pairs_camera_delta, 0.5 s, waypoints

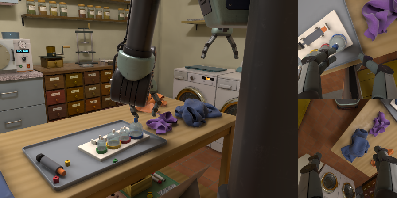R 325 -200 1070, -2 96 26, -100 -4 7, 126, tips 0 -75 146, 12 74 147, -12 74 147. L -16 59 945, -3 96 27, 96 -5 28, 55, tips 0 37 145, 12 -36 147, -12 -36 146. Base. Camera 429, 2 -96 -27

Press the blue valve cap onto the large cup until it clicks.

R: position x=+1 y=+0 z=-1 index index_x=+0 index_y=+0 index_z=+0 middle middle_x=+0 middle_y=+0 middle_z=+0 | L: position x=+2 y=+25 z=+1 grip=+1 thumb thumb_x=+0 thumb_y=-1 thumb_z=+0 index index_x=+0 index_y=+0 index_z=+0 middle middle_x=+0 middle_y=+0 middle_z=+0 | base forward=+0 left=+0 turn_left=+0.0
